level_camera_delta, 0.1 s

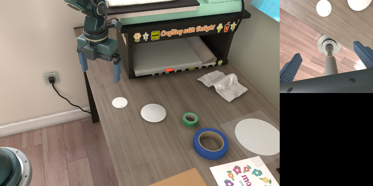R -119 507 645, 0 100 0, 89 0 -45, 110. Camera 714, 1 68 74, 100 -1 0

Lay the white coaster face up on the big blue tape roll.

R548534505500500500500
